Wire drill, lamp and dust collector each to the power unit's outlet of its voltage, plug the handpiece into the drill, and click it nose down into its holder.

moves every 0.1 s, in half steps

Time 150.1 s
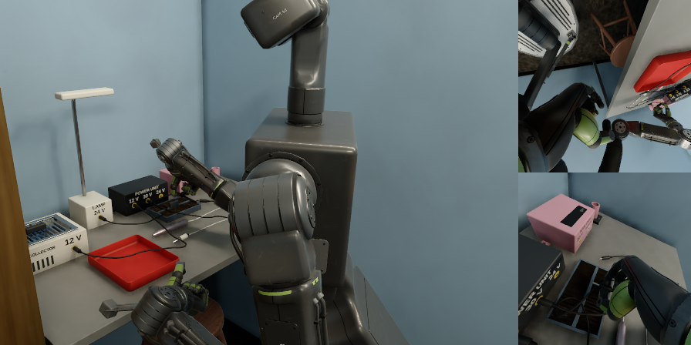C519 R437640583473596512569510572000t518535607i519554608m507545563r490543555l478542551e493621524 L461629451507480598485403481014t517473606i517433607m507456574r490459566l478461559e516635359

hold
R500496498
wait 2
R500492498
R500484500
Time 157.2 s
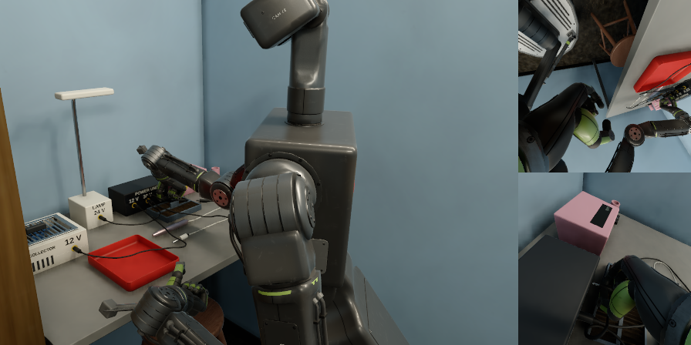C519 R423649595473596512570510571000t518535607i519554608m507545563r490543555l478542551e481611527 L461629451507480598485403481014t517473606i517433607m507456574r490459566l478461559e516635359

hold
hold
hold
hold
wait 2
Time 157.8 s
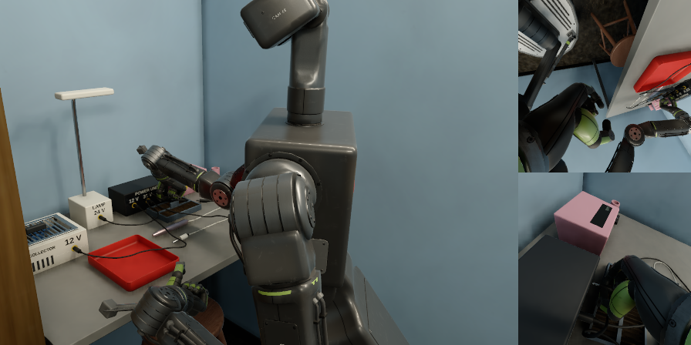C519 R423649595473596512570510571000t518535607i519554608m507545563r490543555l478542551e481611527 L461629451507480598485403481014t517473606i517433607m507456574r490459566l478461559e516635359

R500498498503498503500
R498498499503498505500
R498498500
R495496503
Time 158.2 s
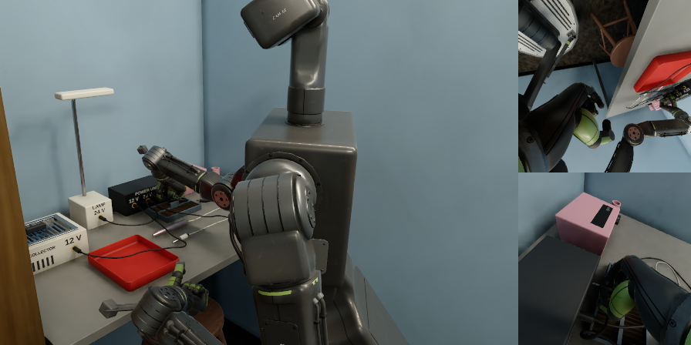C519 R422650595471595513569511571000t518535607i519554608m507545563r490543555l478542551e481611527 L461629451507480598485403481014t517473606i517433607m507456574r490459566l478461559e516635359

R493496506
R493496506
R493498506
R493498506
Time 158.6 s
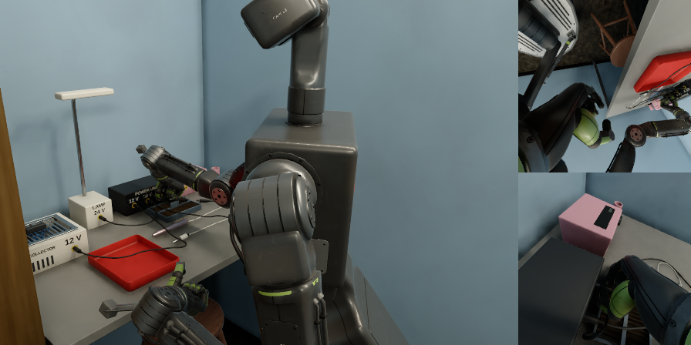C519 R421649596471595513569511571000t517535606i519554608m507545563r490543555l478542551e480610528 L461629451507480598485403481014t517473606i517433607m507456574r490459566l478461559e516635359

R503498497
hold
hold
hold
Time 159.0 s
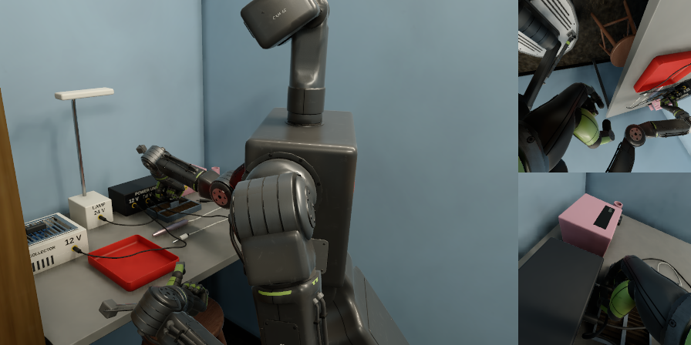C519 R421649596471595514569511571000t517535607i519554608m507545563r490543555l478542551e480610528 L461629451507480598485403481014t517473606i517433607m507456574r490459566l478461559e516635359

hold
hold
R498498500t505530477i507473476
R497498503t505531475i507472474
R495498503
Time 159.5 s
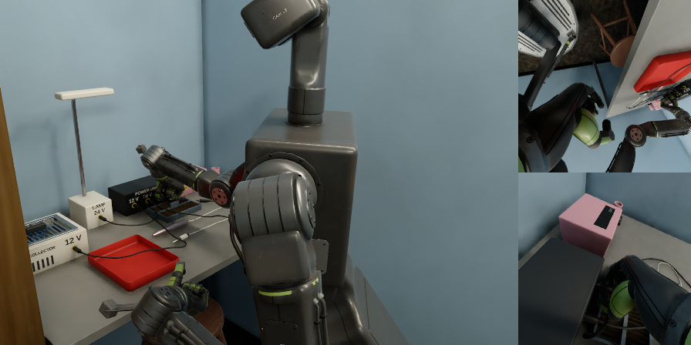C519 R421649596471595513569511571000t517535606i519555608m507545563r490543555l478542551e480610528 L461629451507480598485403481014t517473606i517433607m507456574r490459566l478461559e516635359

R493498506i508471473
R494498508
R494496508
R494498508
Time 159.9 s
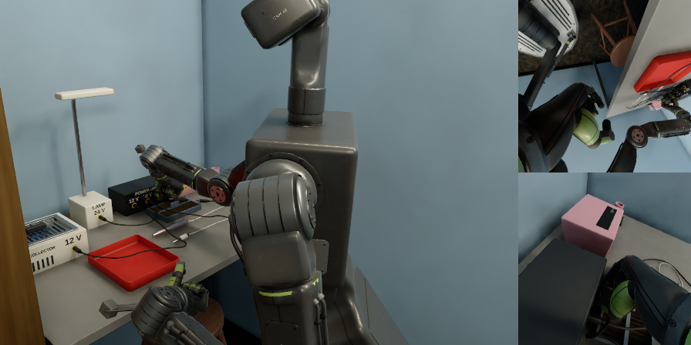C519 R420649597471595513569511571000t517536606i519555608m507545563r490543555l478542551e479608528 L461629450507480598485403481014t517473606i517433607m507456574r490459566l478461559e516635359

R492496508
R490496509
R486496510
R484496512
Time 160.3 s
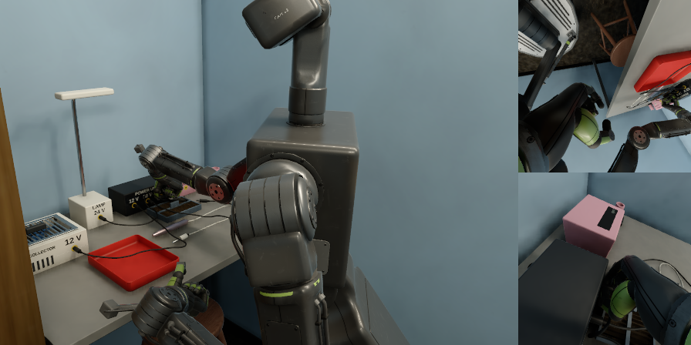C519 R419649597471595513569511571000t515537606i519556608m507545563r490543555l478542551e477607528 L462629450508480598485403481014t517473606i517433607m507456574r490459566l478461559e516635359

R482496512
hold
hold
hold
R484494510
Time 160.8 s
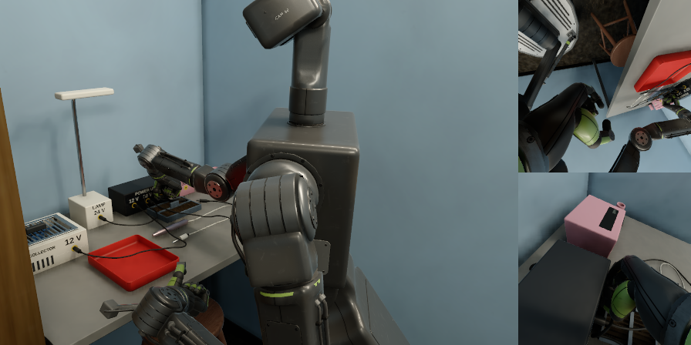C519 R418649598472595513570511571000t513538605i519556608m507545563r490543555l478542551e476605529 L462629450508480598485403481014t517473606i517433607m507456574r490459566l478461559e516635359

R482494510
R480494511
R478494511
hold
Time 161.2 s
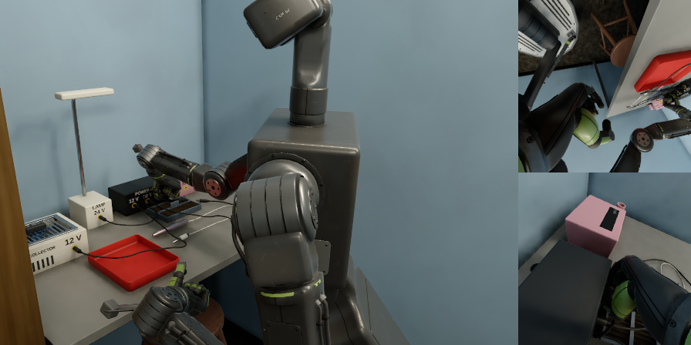C519 R418649598472595513570511570000t511539604i518557608m507545563r490543555l478542551e475604529 L462629450508480598485403481014t517473606i517433607m507456574r490459566l478461559e516635359

hold
hold
R487494507
R495496503
